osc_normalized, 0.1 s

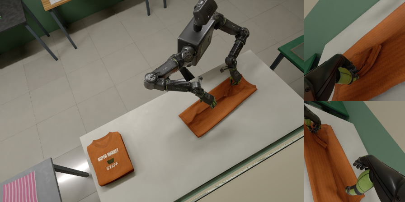R 307 -359 197, -2 -1 -100, 97 25 -2, 70, tips 15 4 125, 21 90 125, 4 89 126, -12 90 121, -28 91 108. L 398 -7 36, 0 -2 -100, -93 38 -1, 0, tips 15 -39 125, 21 -54 126, 4 -53 126, -12 -55 122, -28 -55 109. Base. Camera 423 -1014 1479, -33 32 -89, 83 54 -12

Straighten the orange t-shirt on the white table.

[0.000, 0.000, 0.000, 0.000, 0.000, 0.000, -0.46, 0.000, 0.000, 0.000, 0.000, 0.000, 0.000, 0.000, 0.000, 0.000, 0.000, 0.000, 0.000, 0.000, 0.000, 0.000, -0.011, 0.000, 0.002, 0.000, 0.000, 0.000, 1.00, 0.000, -0.006, 0.001, 0.001, 0.006, -0.004, 0.000, 0.011, 0.000, 0.000, 0.010, 0.000, -0.001, 0.010, 0.000, 0.000, 0.000, 0.000]
